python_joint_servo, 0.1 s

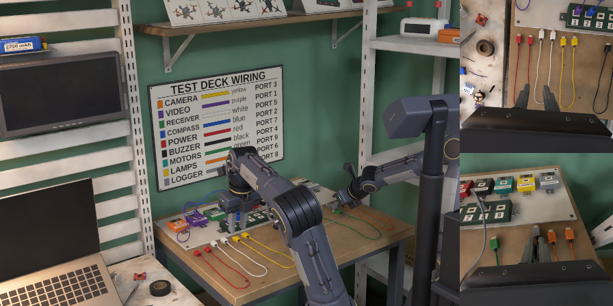R joints 1 9 4 112 -60 19 45, 544 -246 18, 73 -1 -68, 0 -100 1, 9. L joints -30 3 -18 87 -21 82 12, 428 246 129, 21 0 -98, 0 -100 0, 27. Torso joints 274. Base. Camera -767 988 821, 81 -49 -32, -53 -84 -5
right.servo_j([0.011, 0.160, 0.068, 1.961, -1.043, 0.337, 0.784])
right.gripper.move(0.009)
left.servo_j([-0.528, 0.052, -0.310, 1.522, -0.372, 1.437, 0.207])
left.gripper.move(0.027)
torso.move(0.274)
base.move(0.000, 0.000, 0.000)

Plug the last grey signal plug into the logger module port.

right.servo_j([0.013, 0.160, 0.069, 1.961, -1.038, 0.334, 0.779])
right.gripper.move(0.014)
